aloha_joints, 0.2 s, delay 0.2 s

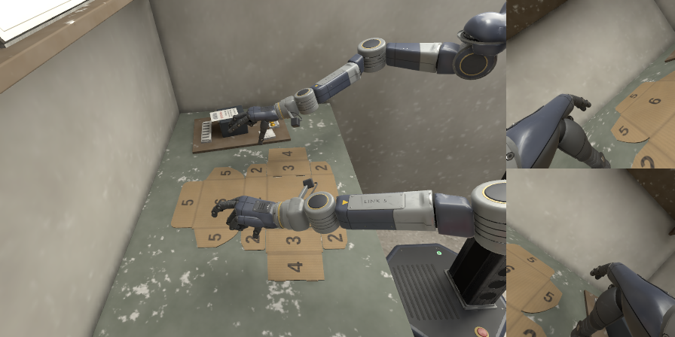R joints 32 82 -102 61 13 -28 85, 780 -210 975, 56 0 -83, 83 0 56, 96, tips 15 -12 123, 23 106 124, 6 106 125, -10 40 66, -21 39 60. L joints 30 87 -111 51 13 -3 89, 792 185 974, 54 -16 -83, -79 24 -56, 96, tips 15 12 123, 23 -106 124, 6 -106 125, -10 -40 66, -21 -39 60. Torso joints 574. Base. Camera 693 694 1575, 6 -77 -64, -100 -1 -9
[0.515, 1.512, -1.945, 0.886, 0.234, -0.058, 1.545, 1.00, 0.015, 0.012, 0.123, 0.023, -0.106, 0.124, 0.006, -0.106, 0.125, -0.010, -0.040, 0.066, -0.021, -0.039, 0.060, 0.562, 1.438, -1.780, 1.056, 0.220, -0.494, 1.487, 1.00, 0.015, -0.012, 0.123, 0.023, 0.106, 0.124, 0.006, 0.106, 0.125, -0.010, 0.040, 0.066, -0.021, 0.039, 0.060, 0.574, 0.000, 0.000, 0.000]

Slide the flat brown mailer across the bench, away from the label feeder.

[0.516, 1.432, -1.880, 0.852, 0.181, -0.051, 1.498, 1.00, 0.015, 0.012, 0.123, 0.023, -0.106, 0.124, 0.006, -0.106, 0.125, -0.010, -0.040, 0.066, -0.021, -0.039, 0.060, 0.555, 1.367, -1.754, 1.023, 0.130, -0.479, 1.508, 1.00, 0.015, -0.012, 0.123, 0.023, 0.106, 0.124, 0.006, 0.106, 0.125, -0.010, 0.040, 0.066, -0.021, 0.039, 0.060, 0.574, 0.000, 0.000, 0.000]
